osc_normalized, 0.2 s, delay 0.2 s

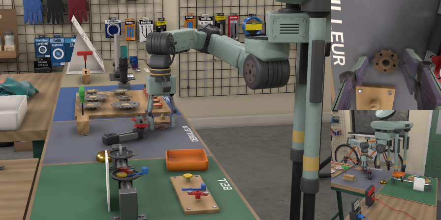R 543 40 19, -1 0 -100, 94 35 -1, 55. Base. Camera 309 1680 452, 13 -96 -23, -99 -13 -1

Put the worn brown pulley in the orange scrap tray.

[-0.001, 0.000, -0.002, 0.001, 0.007, 0.000, 0.44, 0.000, 0.000, 0.000]
